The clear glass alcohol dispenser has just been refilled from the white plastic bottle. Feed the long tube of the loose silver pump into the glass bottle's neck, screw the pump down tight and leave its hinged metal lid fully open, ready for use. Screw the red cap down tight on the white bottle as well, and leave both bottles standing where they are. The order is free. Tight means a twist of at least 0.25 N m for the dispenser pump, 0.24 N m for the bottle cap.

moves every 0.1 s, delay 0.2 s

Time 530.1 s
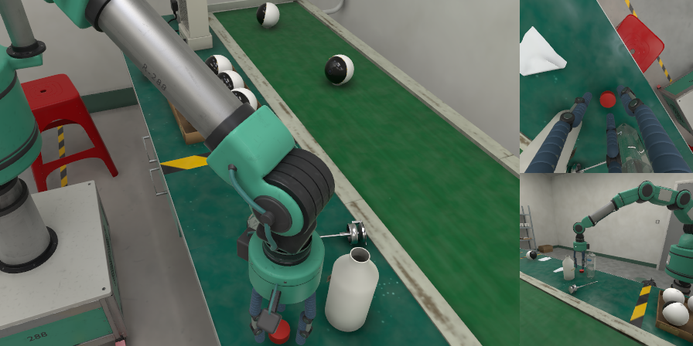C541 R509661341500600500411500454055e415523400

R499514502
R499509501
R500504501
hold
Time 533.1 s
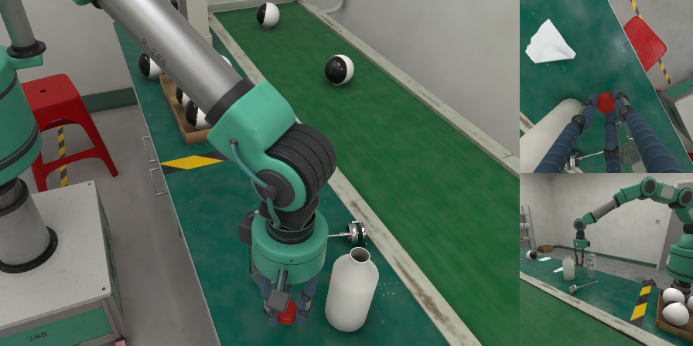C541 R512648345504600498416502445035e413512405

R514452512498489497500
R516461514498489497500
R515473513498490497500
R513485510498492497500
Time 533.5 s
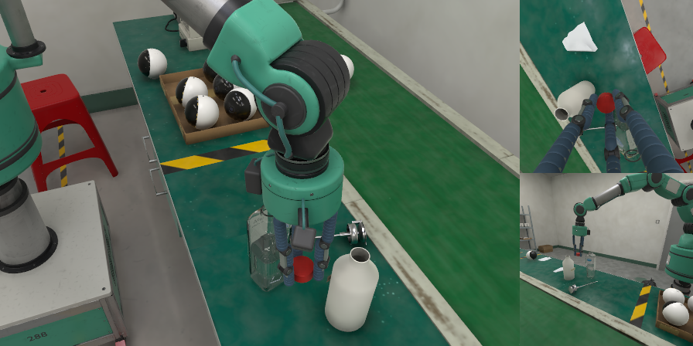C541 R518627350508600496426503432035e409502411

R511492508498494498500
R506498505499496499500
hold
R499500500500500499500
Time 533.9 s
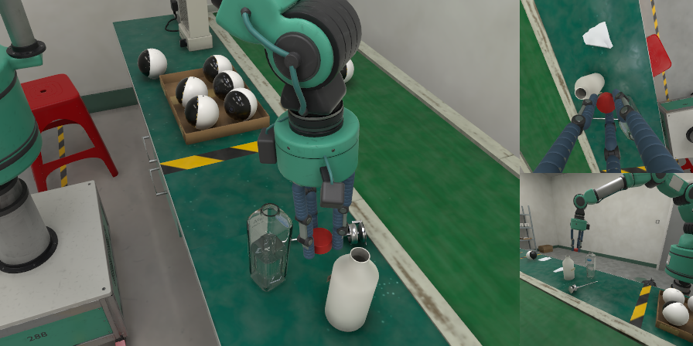C541 R523621354512599494435503424035e410500414

hold
hold
R506501499
R514502499499500498500
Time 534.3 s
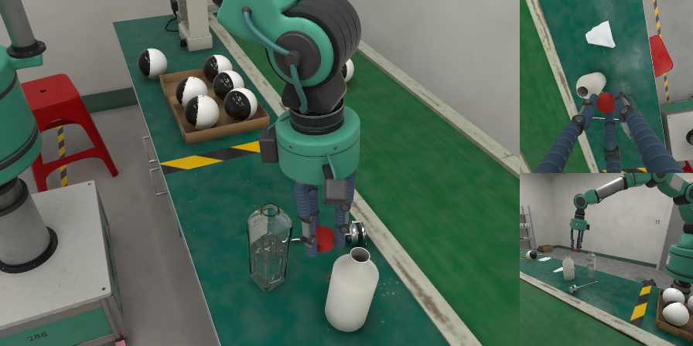C541 R523621354513599494435504424035e409499414

R523505499498500497500
R527505499498500496500
R525507500498500496500
R519507500
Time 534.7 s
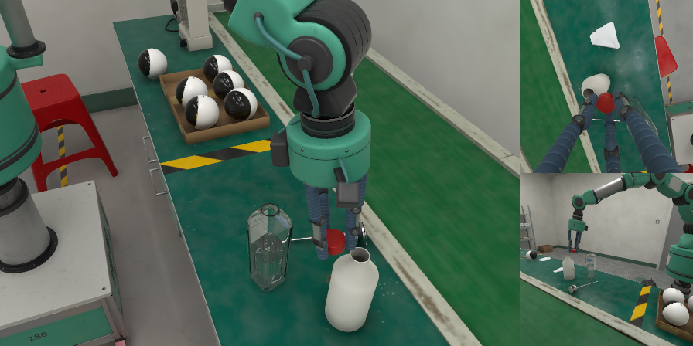C541 R530623353515599492435504424035e414505414

R511505500499500498500
R505506499
R502504499
R503500499
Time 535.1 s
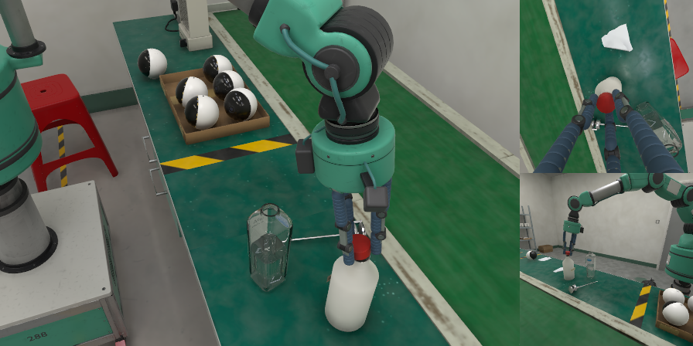C541 R537626353518598491435505424035e417509414

R502501499501500501500
R501503499502500503500
R501505499503500505500
R501507500503500507500
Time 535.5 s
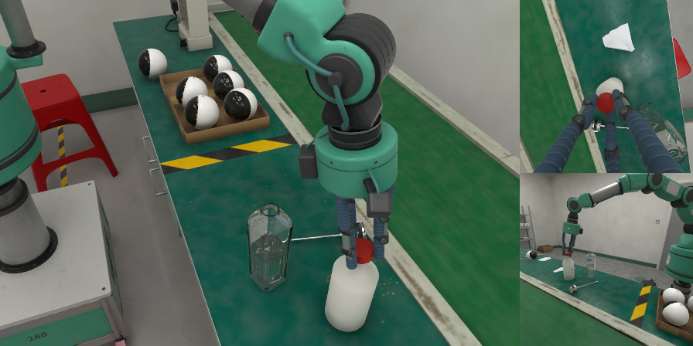C541 R538627353517598492435505424035e418512413

R500509500504500508500
R500510499504500509500
R500511500503500507500
R500512500502500505500
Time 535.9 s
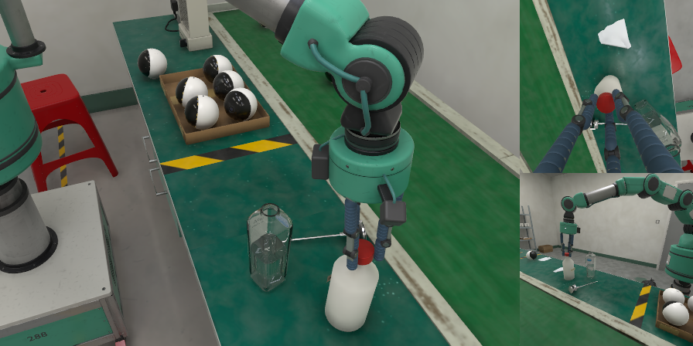C541 R538627353507600497435502424035e424522410

R499511500501500503500
R499511500
hold
hold
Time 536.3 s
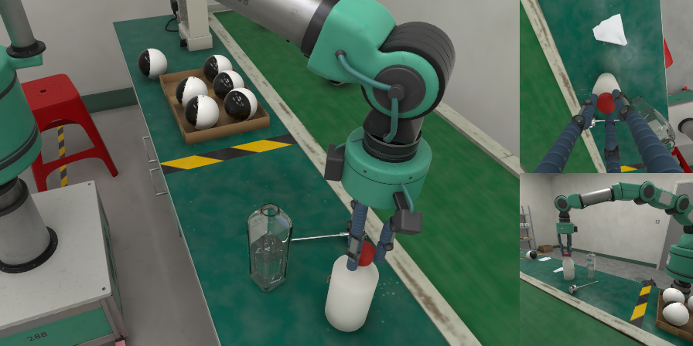C541 R538628353500600500435500424035e427528408

R499509500
R499507501
R499502502500500499500
R499496505499500498500
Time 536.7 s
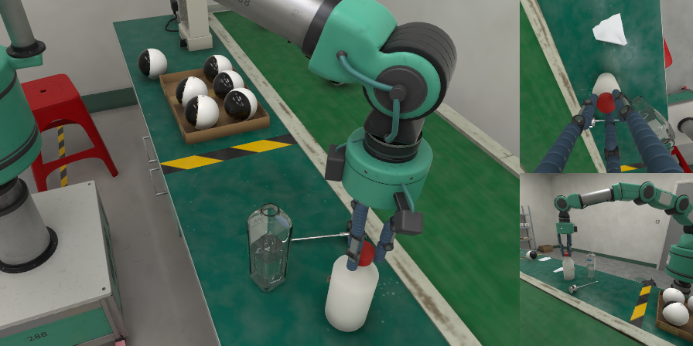C541 R538628353500600500435500424035e427528409

R498490510497500495500
R497485514496500493500
R497485513496500492500
R498491511497500494500
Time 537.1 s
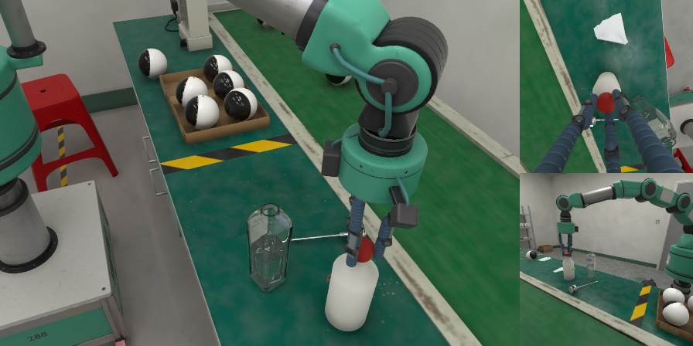C541 R538625356505600497435501424035e422516413

R498496507499500497500
hold
hold
hold
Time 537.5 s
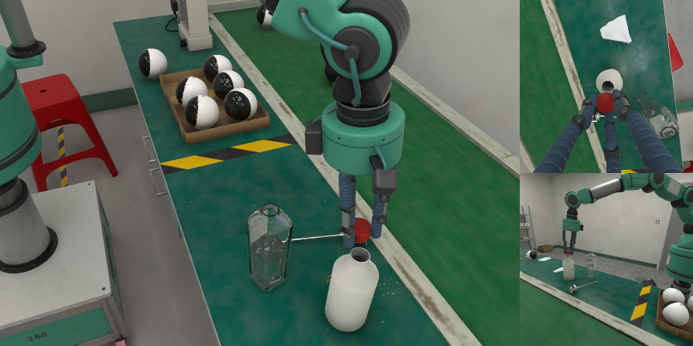C541 R537621359513599494435503424035e418508416

R500502495499500498500
R499506490498500496500
R499510487498500496500
R499509488498500496500
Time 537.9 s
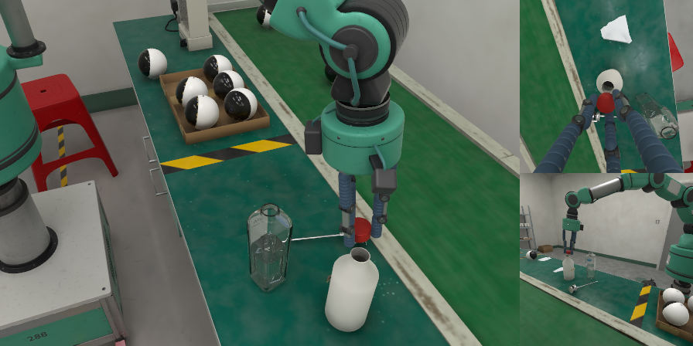C541 R537623358514599493435504424035e417508415

R500508492
R501505496499500499500
R503503498
R503502499
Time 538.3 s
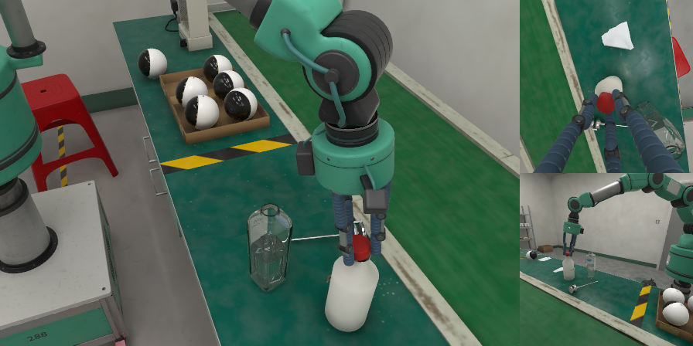C541 R537626354518598491435505424035e417509414

R502502499501500501500
R501503500502500503500
R501505500503500505500
R500507500503500507500
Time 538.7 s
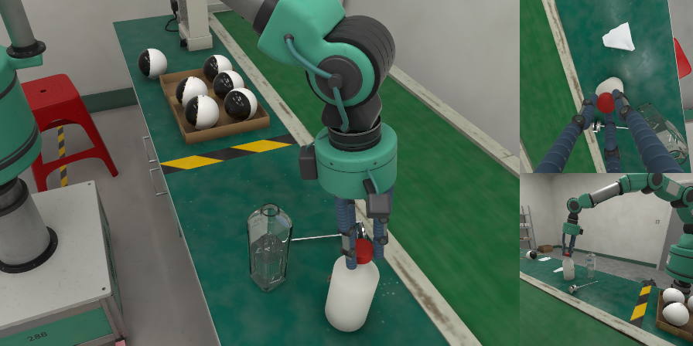C541 R538628353517598492435505424035e418512413

R500509500504500509500
R500510501505500509500
R500510500504500507500
R499509500503500506500
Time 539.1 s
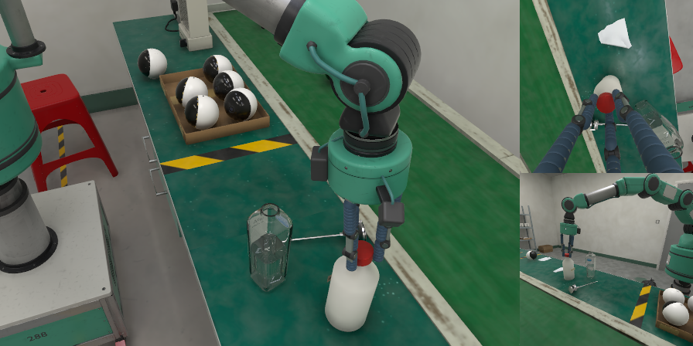C541 R538629353506600497435502424035e424522410

hold
hold
hold
R499506501502509501500
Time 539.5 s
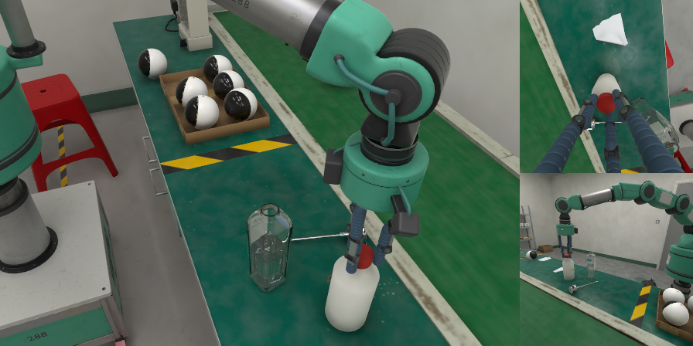C541 R538630353500600499435499424035e426528409

R499506501502519501500
R498505501502533500500
R498505502501544500500
R498505501501550500500
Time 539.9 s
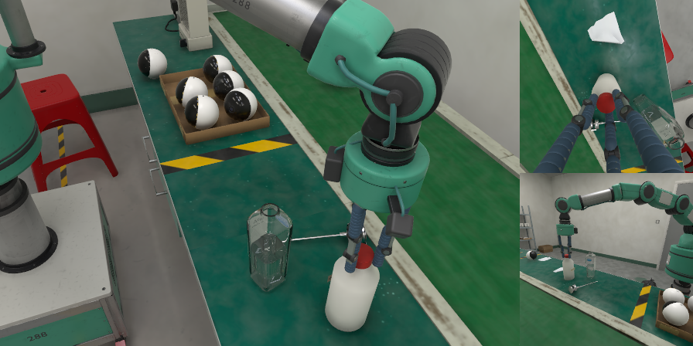C541 R538630353500600499421499438035e426528409

R499505501502552500500
R499505501502553500500
R499504501501553500500
R500504501501553499500
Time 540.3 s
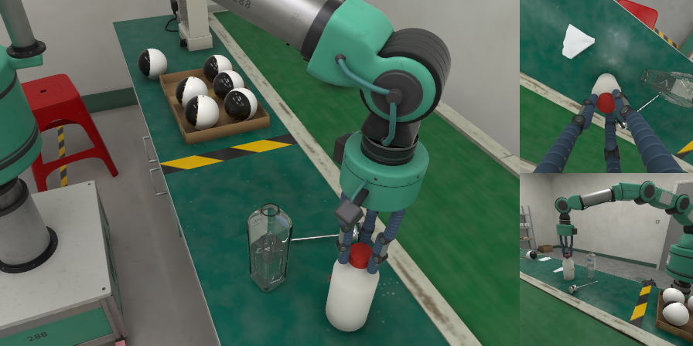C541 R538630353500600499400500508035e427528409

R499504500501552499500
R500504500501552499500
R500504500500553499500
R500504500500553499500
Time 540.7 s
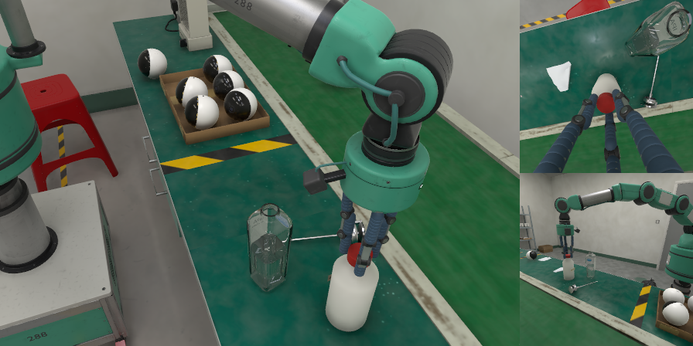C541 R538630353499600500434500576035e427529409

R500504500500552499500
R500504499499553499500
R499504499499553499500
R499504500499553499500
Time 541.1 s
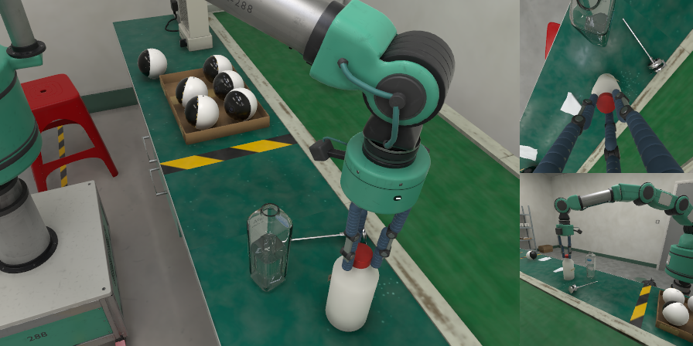C541 R538630353499600501507499600035e427529409

R500504500499552499500
R500504500499552500500
R500504499499553500500
R499504500499553500500
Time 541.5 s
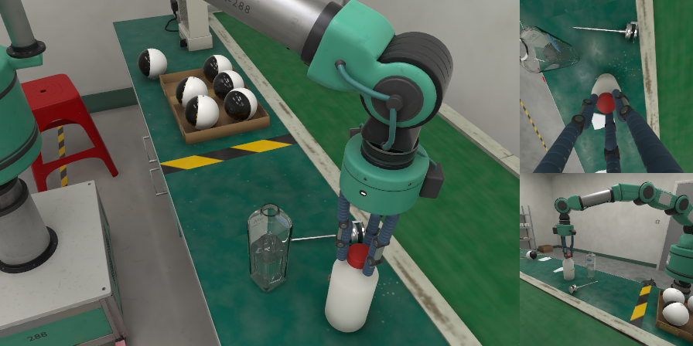C541 R538630353500600501575499566035e427529408

R499503500499553501500
R499503500499553501500
R500503500499552501500
R499503500499552501500
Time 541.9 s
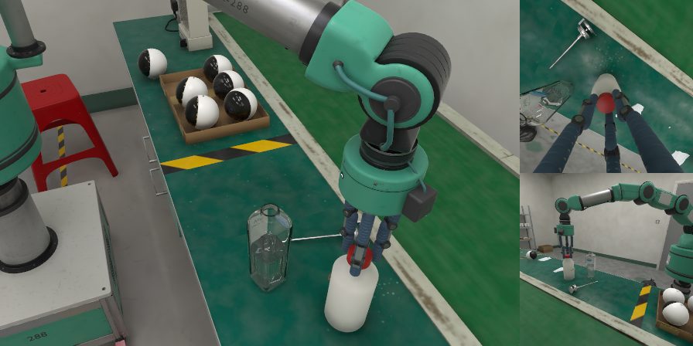C541 R538630353500600501600500493035e426528408

R499503500499552501500
R499503500499553501500
R499503501500552502500
R499503501500551502500
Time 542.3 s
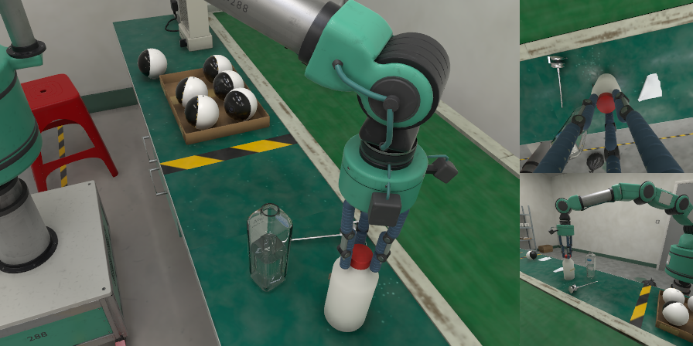C541 R538630353501600500567499425035e426527409

R499503500500542501500
R499503501500530501514
R499503500501517501500
R499503500501507501500
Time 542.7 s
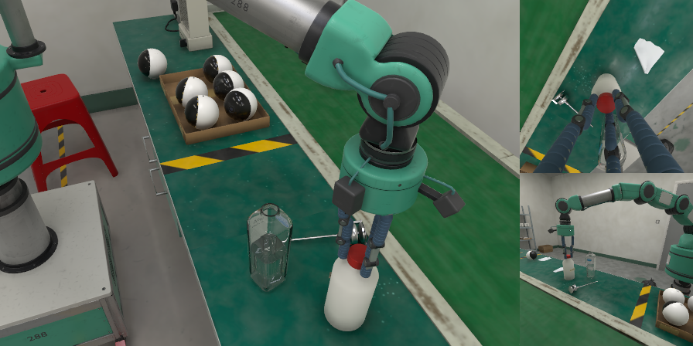C541 R538630353501600500506500400035e426527409

R499502500
hold
R500498501500491500500
R500499500500478500500
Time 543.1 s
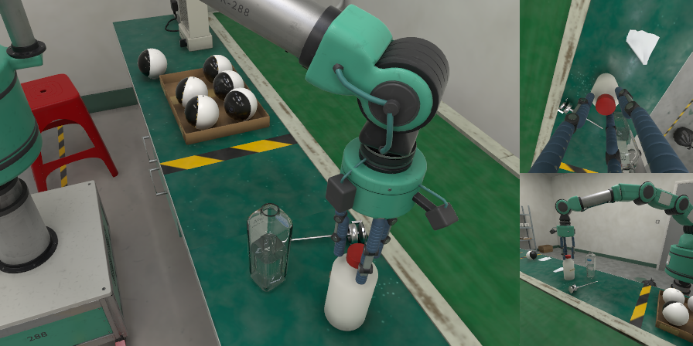C541 R538631353500600500495500400049e427528409

R500498500500464500500
R500498500500454500500
R500499500500454500500
R500499500500461500500
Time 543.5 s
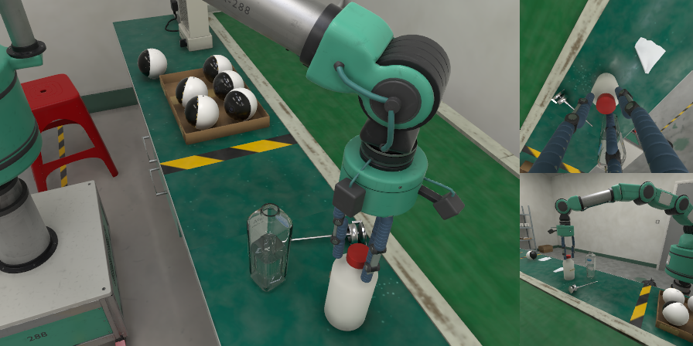C541 R538631353500600500535500406049e427528409

R500498500500472500460
R500499500500487500460
R500499500500497500460
R499500500500500500460
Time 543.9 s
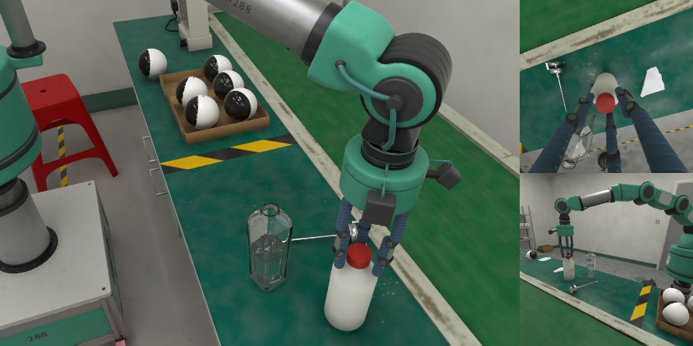C541 R538630353500600500576500435049e427528409

R500500500500500500463
hold
hold
hold
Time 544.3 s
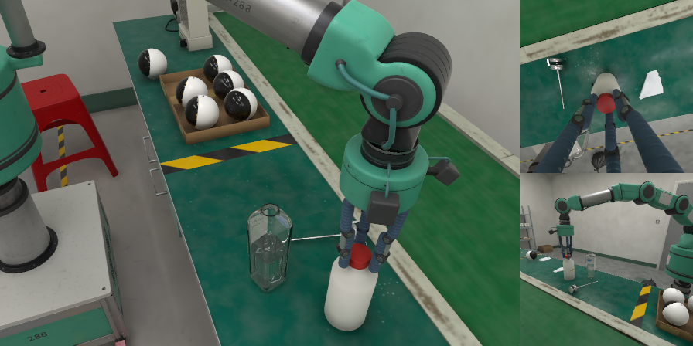C541 R538630353500600500577500436036e427529409

hold
hold
hold
hold
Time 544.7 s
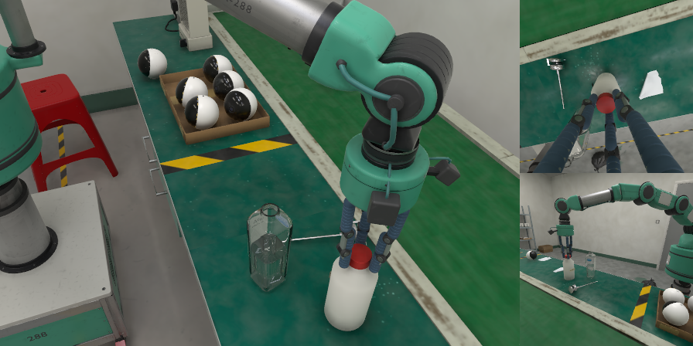C541 R538630353500600500577501436036e427529409

hold
hold
hold
hold
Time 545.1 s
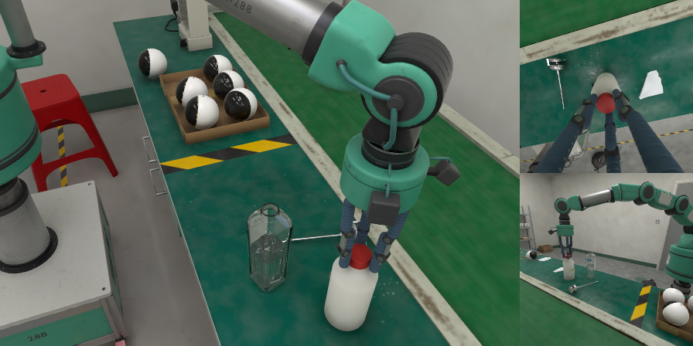C541 R538631353500600500577501436036e427529409

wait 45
R499502500500501500500
R499506500500503500500
R498510500500506500500
R498515500500509501500
R498516500500517501500
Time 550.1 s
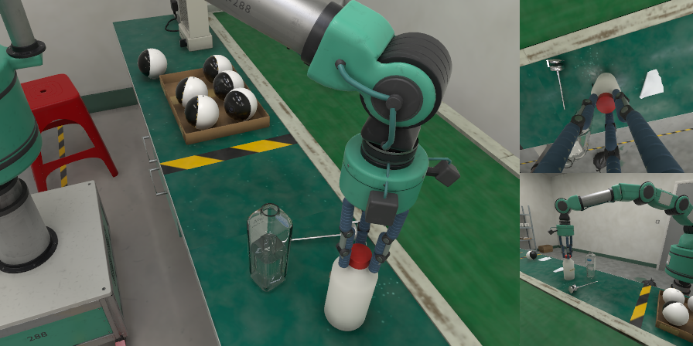C541 R538631353500600500574500432036e427528409

R498517500500524501500
R498517500500529501500
R498518500499531501500
R498518500499532502500
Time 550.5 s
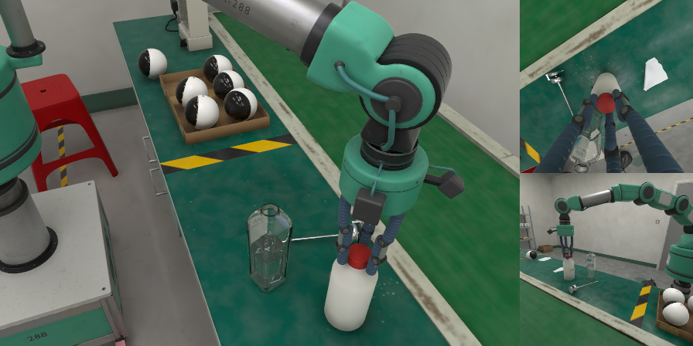C541 R538631353500600501548501412036e427529408

R498518500499531502500
R498518500500526501500
R497518500499519501500
R497518500499511502500
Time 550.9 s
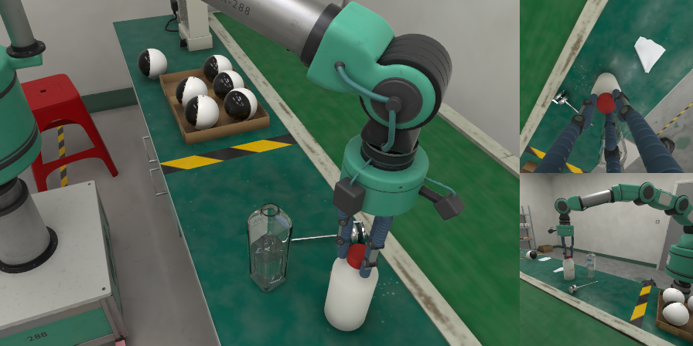C541 R538631353501600501508501400035e427529408

hold
hold
R497518500499506503500
R496518500500510503500
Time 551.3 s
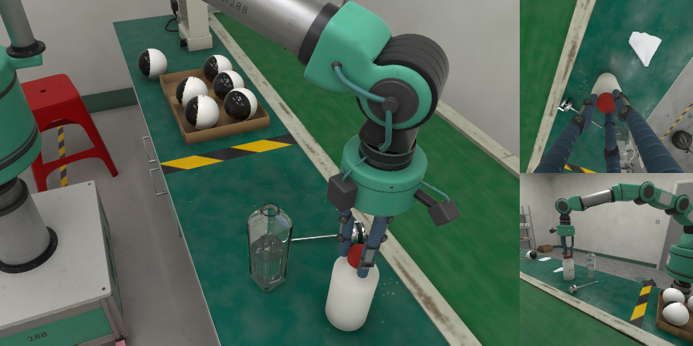C541 R538631353501600501499501400035e426528408

R496518500500512503500
R496519500500511503500
R496519500500507503500
R496519500500504503500
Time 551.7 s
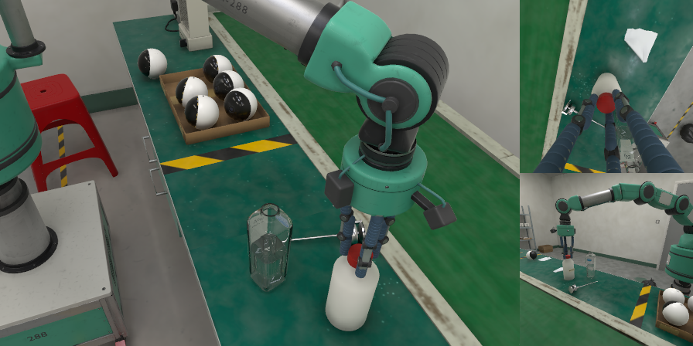C541 R538631353501600501486501401035e427528408

hold
hold
R498510500500500502500
R499503499499499502514
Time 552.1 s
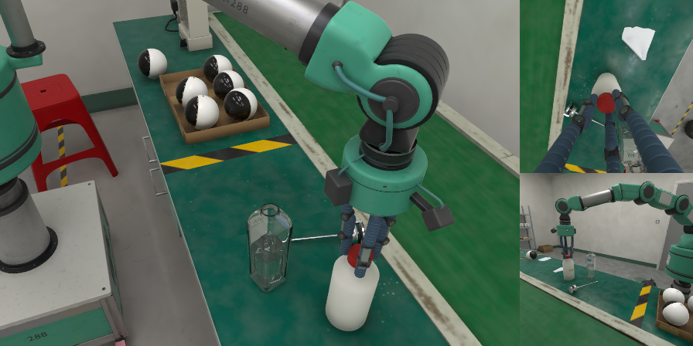C541 R538631353501600501484501401035e427528408

R499501499499499501500
hold
hold
hold
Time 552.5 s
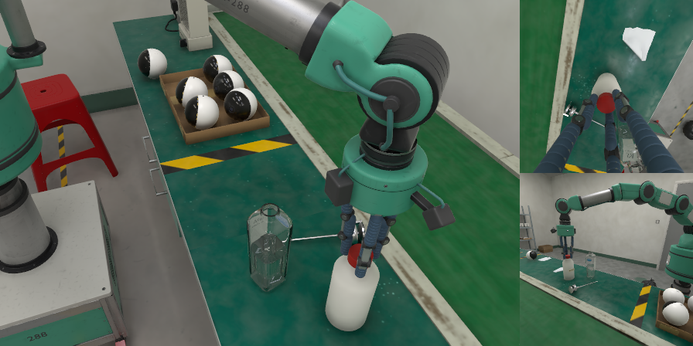C541 R538631353501600500485501401037e426527409

R500499501500500501500
R500498500500498501500
R500500500500490500500
R500500500500480500500
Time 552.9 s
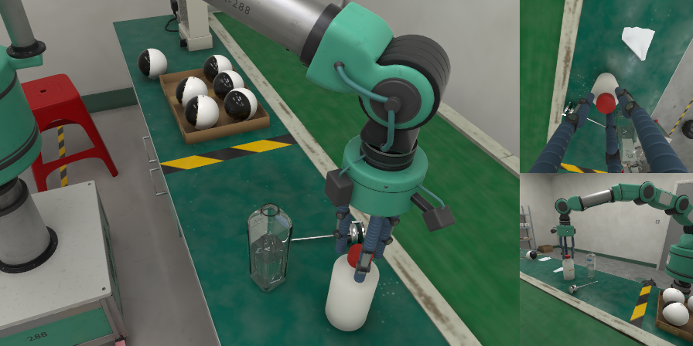C541 R538631353500600500486500401049e427529409

R499499500500467500500
R500499500500456500500
R500499500500451500500
R500499500500450500500
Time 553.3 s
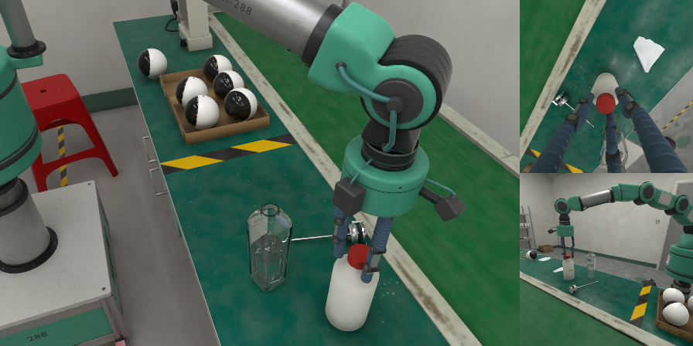C541 R538631353500600500532500405049e427528409

R500500500500450500500
R500498500500452500500
R500499500500462500500
R499500500500474500460
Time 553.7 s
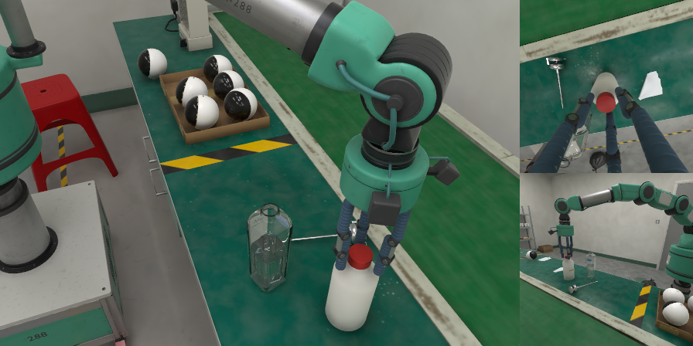C541 R538631353500600500588500452049e427529409

R499500500500486500460
R500500500500496500460
hold
R500499500
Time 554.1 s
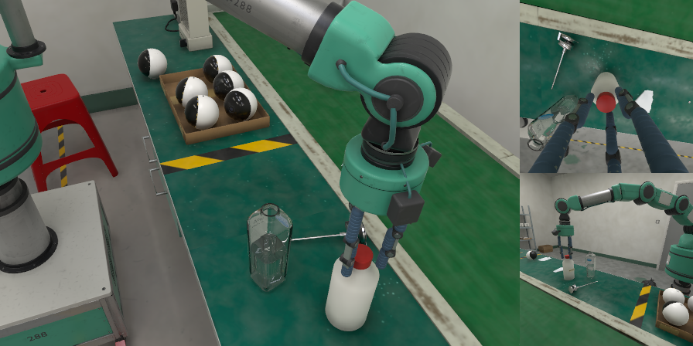C541 R538631353500600500597500475049e427528409

R500499500500500500462
hold
hold
hold
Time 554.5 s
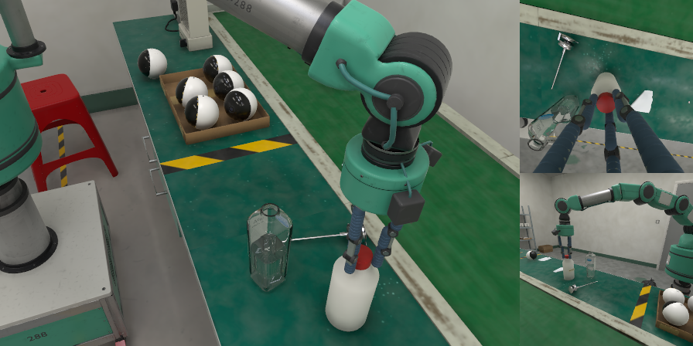C541 R538631353500600500597500475035e427528409

hold
R499499500
hold
hold
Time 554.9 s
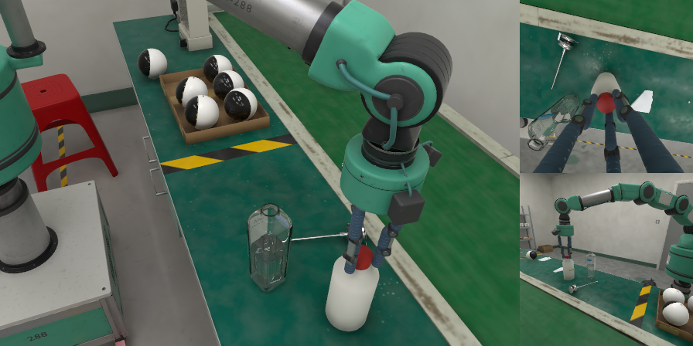C541 R538631353500600500597500475035e427528409

hold
R499501500500503500500
R499504500501508500500
R499509501501513501500
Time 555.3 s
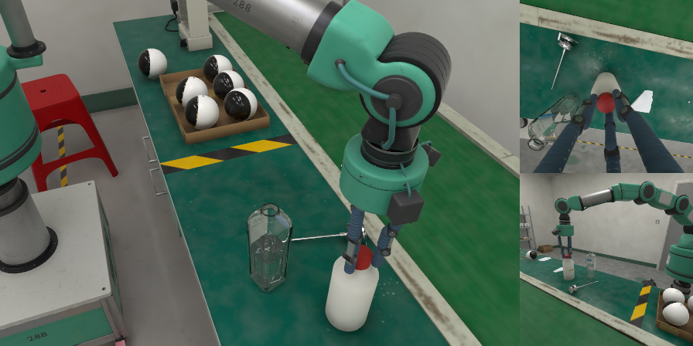C541 R538631353500600500596500473035e427528409

R498514502501517501500
R498516503501521501500
R498517502501525501500
R498518502501529501500
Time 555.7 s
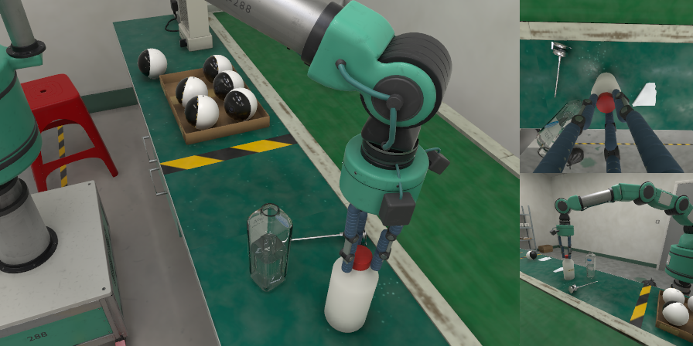C541 R538631353500600500587500451035e427529409

R497518501501531501500
R497518502501531501500
R498518502500531502500
R498518502500531502500
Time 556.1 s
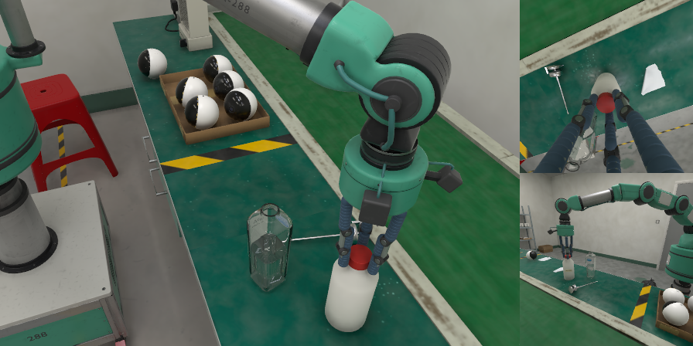C541 R538631353500600500559500419035e427528408

R498518501501530501500
R497518501501525501500
R496518501501518502500
R497518503501510502500
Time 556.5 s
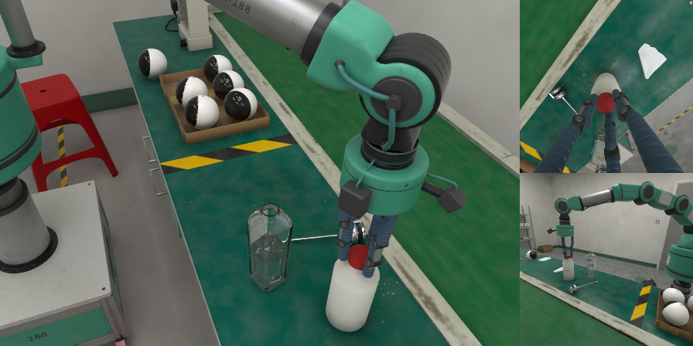C541 R538631353500600500521500402035e427529408

hold
hold
R498509501501500501500
R499502500500497500500
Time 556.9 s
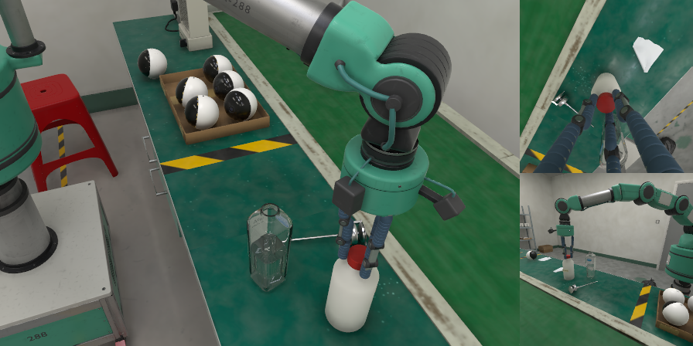C541 R538631353500600500514500401035e427529409

R500500500500489500500
R500500500500478500500
R500500500500466500500
R499500501500457500500
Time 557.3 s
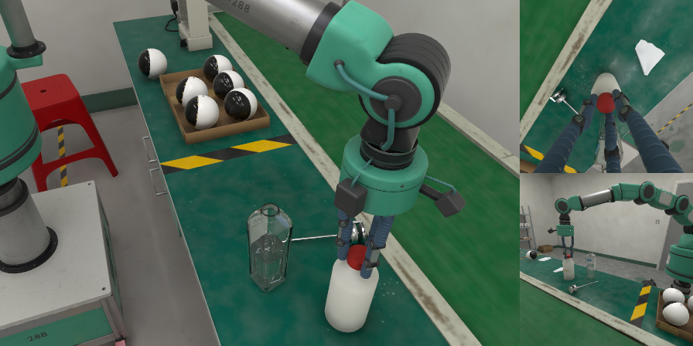C541 R538631353500600500531500405035e427528409

R500500500500453500500
R500500500500452501500
R500500500500452501500
R500500500500454500500
